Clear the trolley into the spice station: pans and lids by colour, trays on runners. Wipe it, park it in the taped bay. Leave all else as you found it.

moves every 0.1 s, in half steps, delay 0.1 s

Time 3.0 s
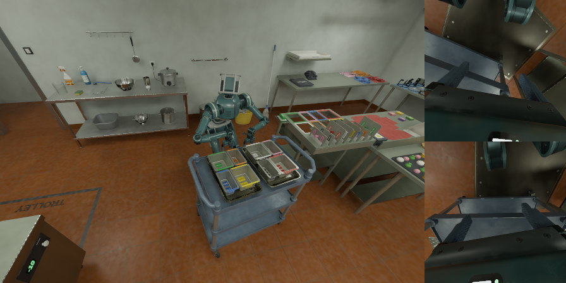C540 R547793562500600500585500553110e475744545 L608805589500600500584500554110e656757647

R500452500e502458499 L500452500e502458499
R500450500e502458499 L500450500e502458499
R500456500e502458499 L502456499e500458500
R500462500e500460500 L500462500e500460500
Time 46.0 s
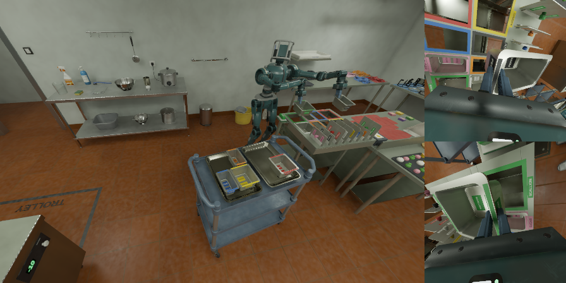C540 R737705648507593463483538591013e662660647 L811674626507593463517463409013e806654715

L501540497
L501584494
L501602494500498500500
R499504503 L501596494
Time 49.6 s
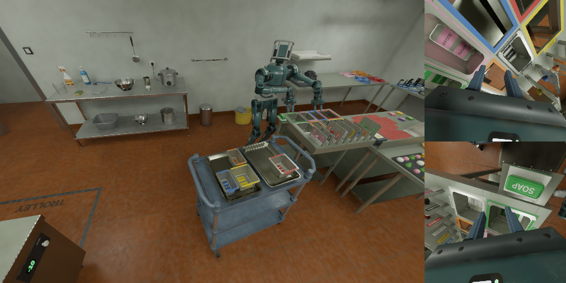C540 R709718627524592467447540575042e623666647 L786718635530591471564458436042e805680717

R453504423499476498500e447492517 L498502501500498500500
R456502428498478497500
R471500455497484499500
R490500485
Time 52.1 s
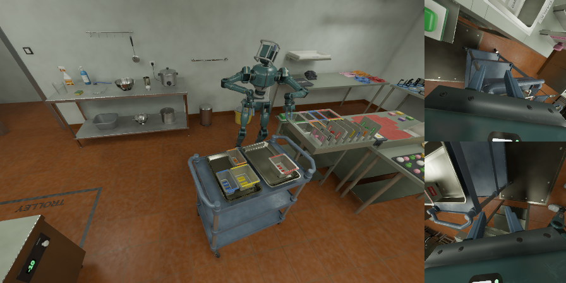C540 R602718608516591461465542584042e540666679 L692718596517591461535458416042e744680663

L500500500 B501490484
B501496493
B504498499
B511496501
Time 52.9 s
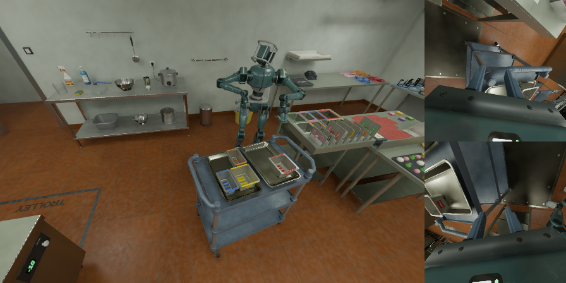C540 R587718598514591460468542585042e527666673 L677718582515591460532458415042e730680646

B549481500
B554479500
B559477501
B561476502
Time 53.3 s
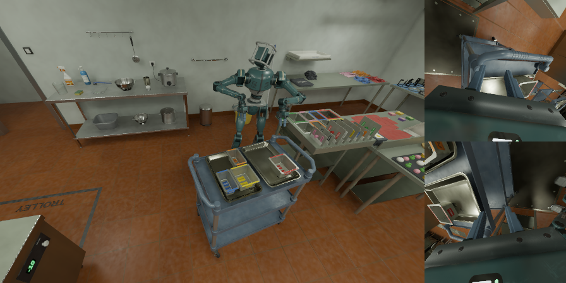C540 R577718574515591460468542585042e516666649 L666718559515591460532458415042e719680623

B561476501
B561476501
B562476501
B559477501
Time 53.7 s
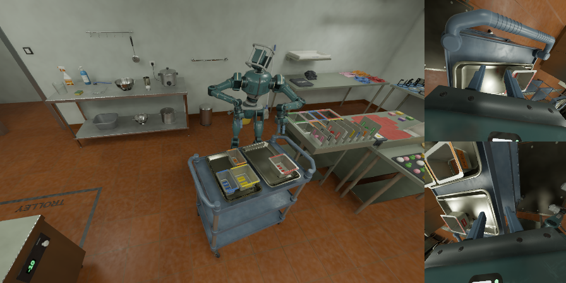C540 R566718551515591461468542585042e507666628 L656718535515591461532458415042e710680603

B555478501
B550480501
B545483501
B538486501
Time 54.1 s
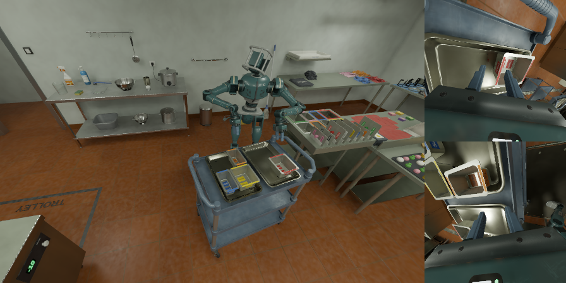C540 R555718524515591461468542585042e494666599 L644718510515591461532458415042e697680574

B532488501
B523491500
B514494500
B506497500
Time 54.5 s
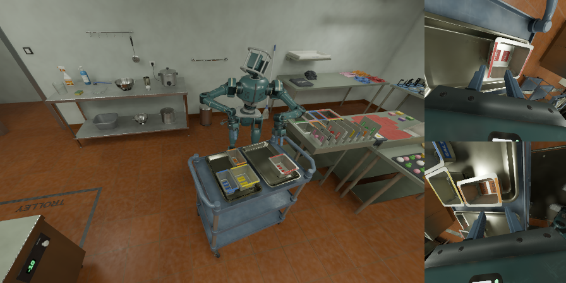C540 R550718514515591461468542585042e489666589 L640718499516591461532458415042e693680565

hold
hold
hold
hold
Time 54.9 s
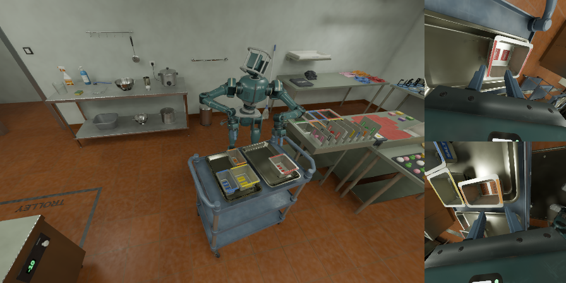C540 R550718514515591461468542585042e489666588 L640718499515591461532458415042e692680564

R495540489500500500497 L499540487500502500497
R489580479500502500500 L495578474
R487596473 L497592469
R493588471499502498500 L499584469498502501500
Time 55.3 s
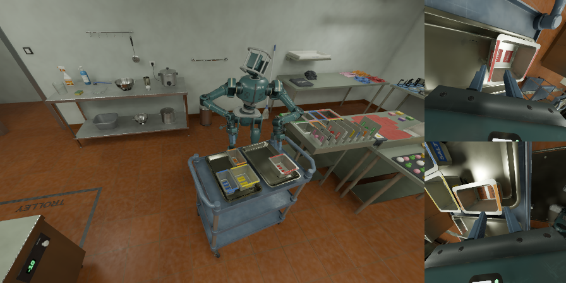C540 R548732510515591461468542585039e491672586 L639732494515591461532458415039e689685564

R500578474 L503576472
R505564475 L507564474
R507544481 L505544482
R505522490500500500461 L505522490500500500461
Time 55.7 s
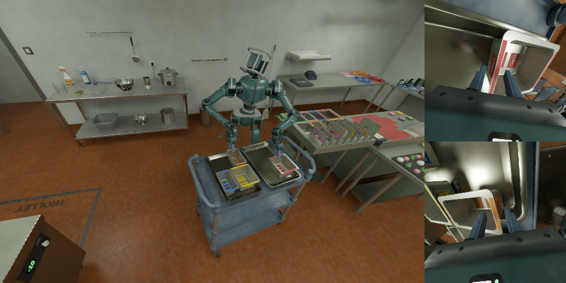C540 R548747504515591461469542585039e495678583 L640746488515591460531458415039e684691564

R502508496 L501508497
L500502500
hold
hold
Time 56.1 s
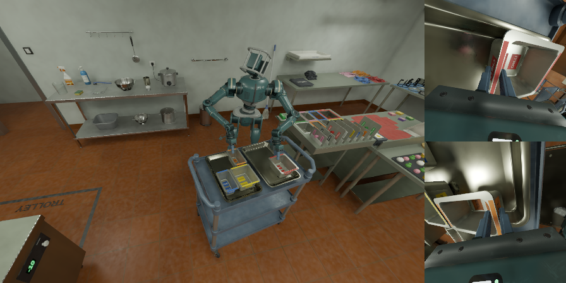C540 R549748504515591461469542585015e496679583 L641747488515591460531458415015e684691564

hold
R498496501 L498498501
R498486501e496486500 L499488503
R499476503 L499476503
R499472506 L499470503
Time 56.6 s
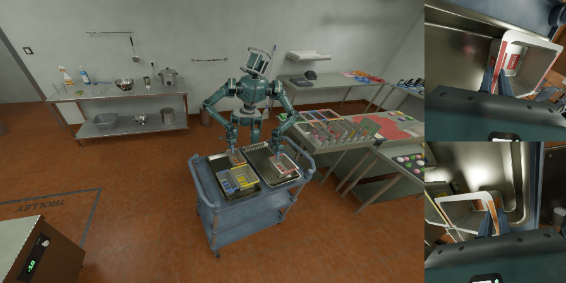C540 R549747504515591460469542585013e496678583 L640746488515591460531458415013e684691564

R498466504 L498464504
R498438504 L497436502
R498412508 L497408507e515460490
R498400508 L498396508e511454488
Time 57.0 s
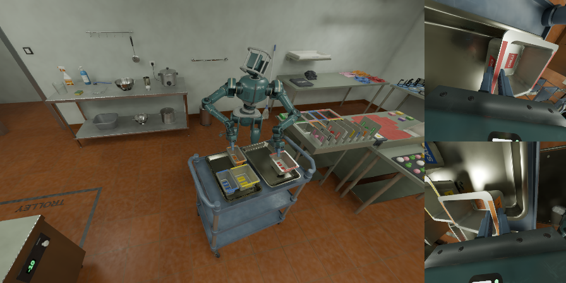C540 R548738505515591461469542585013e494674584 L640737489514591461531459414013e686687563

R501402509500504500500 L499396506497504499500e511454491
R514416510500518500500 L502402496499516498500
R528436513500532500500 L510408489499528498500
R538458514500540500500 L514420484500538500500
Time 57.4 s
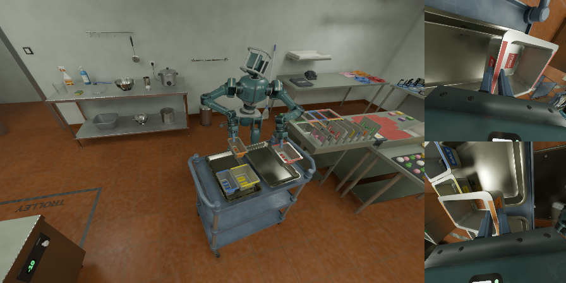C540 R550716507511591460477541588013e493664583 L640712490511591460524459412013e689675561

R543474515502544499500 L514432481500544500500
R543484515502544499500 L516440480500544500500
R543486515500544500500e544484465 L515438479499544498500
R541486516500544500500e548482467 L518438479499544498500e503480501
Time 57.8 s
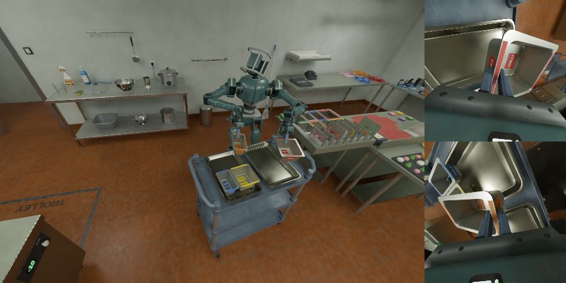C540 R558710510499592460504540592013e499662577 L643699486499592460497460408013e692670562

R541484516502544499500 L516438480499546498500e501466497
R541486516502544499500 L514442481501546497500
R542486518502546499500 L517436482500544500500
R541484516500544500500 L515440483500542500500
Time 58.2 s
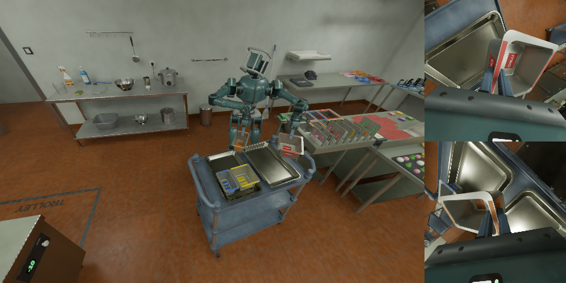C540 R569707514484592465539538584013e514659569 L647684481485592465461462416013e691660561

R539486516500538500500 L514446484499540498500
R524490511500524500500 L508464490497526499500
R508496505500510500500 L503486498
L500496500498502501500
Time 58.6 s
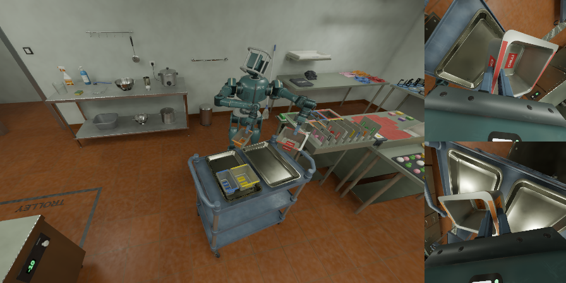C540 R576705517477593471558537572013e521659565 L649675479477593470442462428013e687655560

L500496500
hold
hold
hold
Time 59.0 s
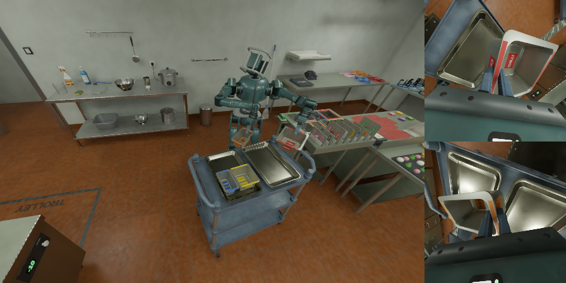C540 R576705517477593471558537572013e521659565 L649675479477593470442462428013e687655559

hold
hold
L498498501
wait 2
B499500500
B495502502
B487506505
B478511508
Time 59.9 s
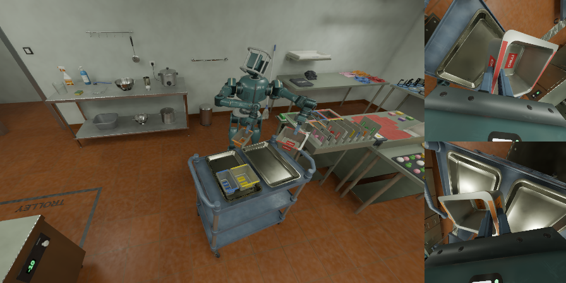C540 R577705518477593471558537573013e523659567 L650675480477593470442462428013e688655562

B469515511
B461518513
B454521516
B450523518
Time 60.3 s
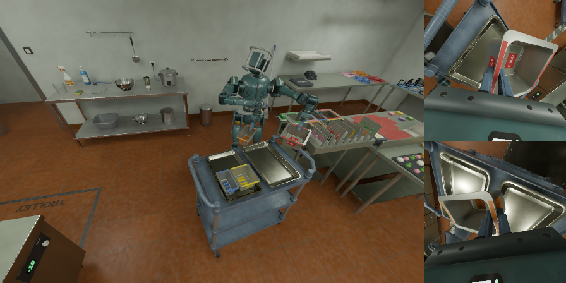C540 R587705529478593470556537574013e531659576 L662675494478593469445462426013e697655576

B445525520
B442526520
B441527521
B440528521
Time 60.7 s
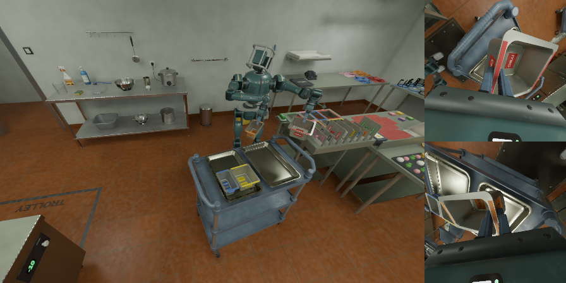C540 R607705552480593469551537577013e548659596 L683675521480593468449462423013e713655605

B441527521
B445525520
L497498499500502500500 B449523518
B453521516
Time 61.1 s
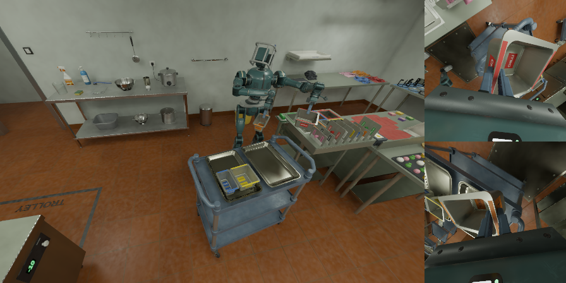C540 R626705579482593467546537581013e564659618 L705675553482592467454462420013e729655638

B460519514
B467516512
B476511509
B484507506
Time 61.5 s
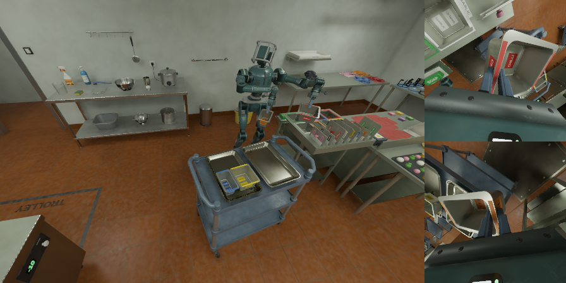C540 R639705598483593467542537582013e575659634 L718675576483593466457462418013e738654662

hold
L499498498 B499503505
B502507516
B503512529
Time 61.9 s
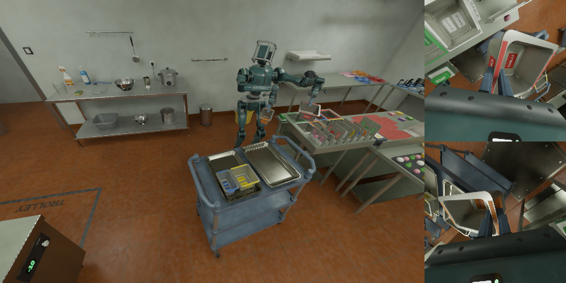C540 R642705602484593466541537583013e578659638 L722675581484593466458463417013e741654668

B504517541
B505522551
B505526560
B506529567
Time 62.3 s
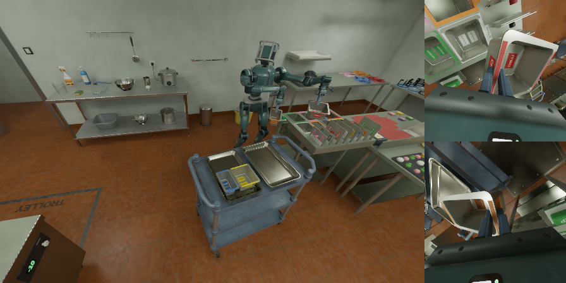C540 R665705603488593465531537588013e598659630 L747675591488593465469463413013e755654679

B506530571
B506531573
L498496501498500501500 B506531574
B506530571
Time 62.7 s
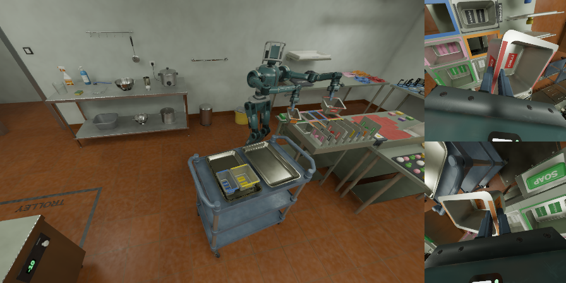C540 R707705611496593463511537592013e636659624 L790675618496593463488463408013e779654706

B506528568
B505525560
B504521550
B504517541
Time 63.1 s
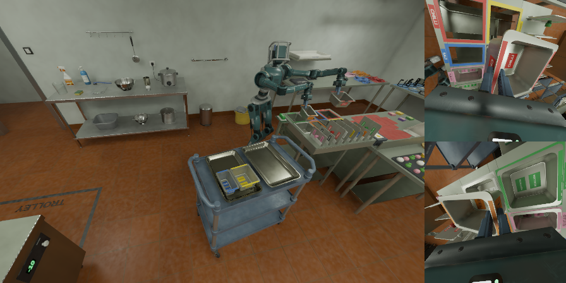C540 R745705628503593463492537592013e672659625 L825675651503593462508462408013e795654735

B503512530
B502507517
hold
hold
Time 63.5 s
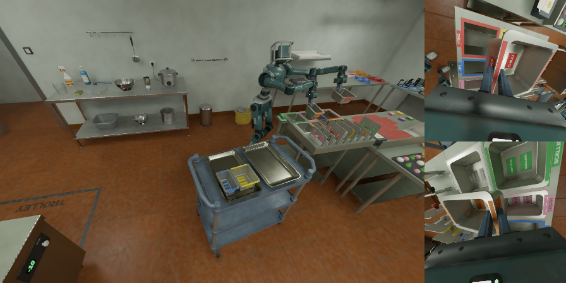C540 R761705638507593463483537591013e688659628 L838675669507593463517462409013e800654749

L497496499 B500500500
hold
hold
hold
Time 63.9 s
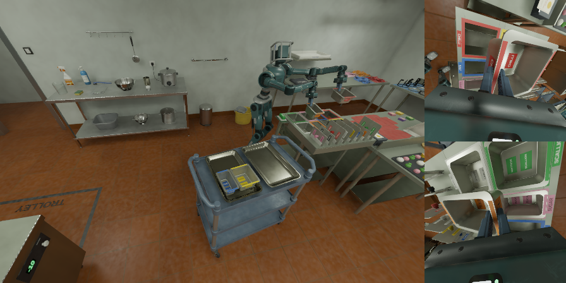C540 R761705638507593464483537591013e688659628 L837675669507593463517463409013e800654750

hold
L500540507
R505500497 L501584516
R528514473 L502600522
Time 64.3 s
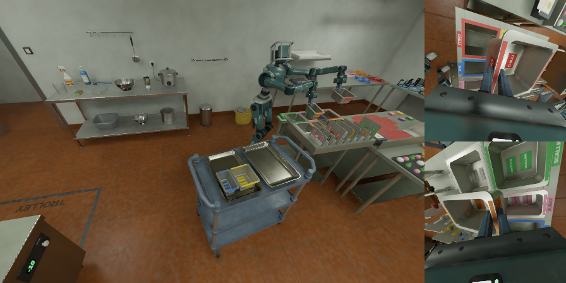C540 R761705638507593464483537591013e689659628 L837678670507593463517462409013e801657751

R551530446 L500594519498498501500
R559536433 L499596517
R563536431 L499596517
R560540438 L500594519e501542531
